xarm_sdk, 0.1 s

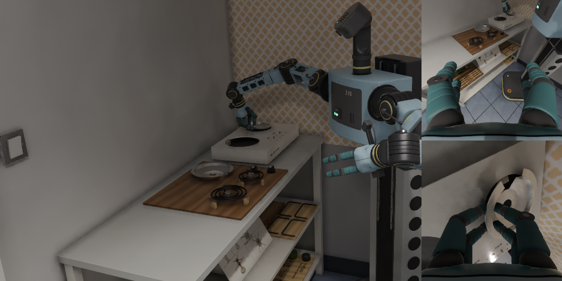R 205 -747 96, -39 -17 -91, -83 -36 42, 1, tips 19 -9 130, 19 8 131, -19 9 131, -19 -8 131. L 360 420 304, 5 -90 -43, -100 -5 -2, 112, tips 19 66 131, 19 -66 131, -19 -66 131, -19 66 131. Base. Camera 1022 1484 775, -25 -92 -30, -95 29 -9
right.set_servo_cartesian([205.4, -747.4, 96.3, 155.0, 0.2, -66.4])
right.set_gripper_position(11)
right.move_thumb(18.6, -9.3, 130.3)
right.move_index(18.6, 8.3, 130.7)
right.move_middle(-18.6, 8.6, 131.1)
right.move_ring(-18.6, -8.3, 130.7)
left.set_servo_cartesian([360.2, 420.0, 303.7, -177.5, -64.8, -89.7])
left.set_gripper_position(850)
left.move_thumb(18.6, 66.1, 131.0)
left.move_index(18.6, -66.1, 131.0)
left.move_middle(-18.6, -66.1, 131.0)
left.move_ring(-18.6, 66.1, 131.0)
base.move(0.0, 0.0, 0.0)

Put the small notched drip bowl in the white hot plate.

right.set_servo_cartesian([205.0, -747.8, 87.1, 155.0, 0.2, -66.3])
right.set_gripper_position(0)
right.move_thumb(18.6, -7.5, 129.5)
right.move_index(18.6, 4.2, 129.0)
right.move_middle(-18.6, 3.2, 129.0)
right.move_ring(-18.6, -2.9, 128.3)
left.set_servo_cartesian([360.3, 420.1, 303.6, -177.3, -64.8, -89.8])
base.move(0.0, 0.2, 0.0)
